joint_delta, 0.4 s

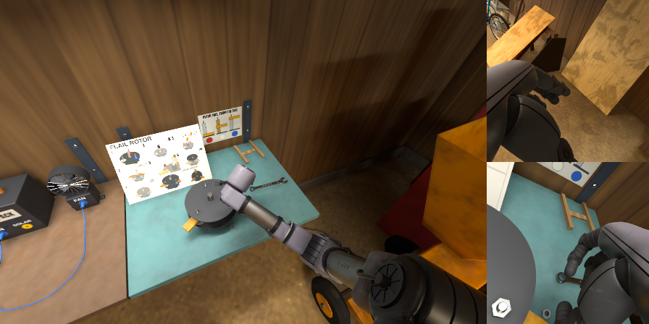R joints 12 26 94 -7 -89 60, 492 -516 163, 0 0 -100, 45 -89 0, 17, tips 15 24 109, 23 68 109, 5 44 74, -11 40 66, -27 38 59. L joints 46 6 103 -55 -106 98, 538 460 521, 71 41 -57, 50 -87 0, 96, tips 15 12 123, 26 -105 124, 5 -106 125, -16 -106 122, -40 -102 103. Torso joints 578. Base. Head -58 45. Camera 203 -69 854, 37 -60 -71, -85 -53 0

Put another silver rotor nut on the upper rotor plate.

R361640451749813282499t500500499i500500500m500500500r500500500l500501500 L501500499499501501500t500500500i500500500m500500500 B500500500
